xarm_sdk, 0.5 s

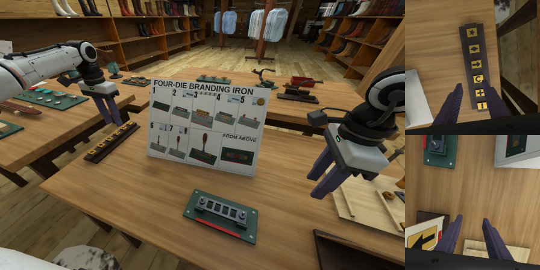R 450 -189 98, 0 0 -100, 100 -5 0, 45. L 525 540 98, 0 -1 -100, 3 100 -1, 44. Base. Head 18 39. Camera 152 27 442, 74 24 -63, 31 -95 0
right.set_servo_cartesian([450.0, -188.9, 98.4, -179.8, 0.0, 87.3])
right.set_gripper_position(302)
left.set_servo_cartesian([525.5, 539.6, 97.8, -179.6, -0.1, 178.5])
left.set_gripper_position(292)
base.move(0.0, 0.0, 0.0)
head.move(18.0, 39.0)

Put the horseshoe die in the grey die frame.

right.set_servo_cartesian([449.7, -188.6, 98.4, -179.8, 0.0, 87.3])
left.set_servo_cartesian([524.1, 555.3, 68.7, -180.0, 0.1, 178.6])
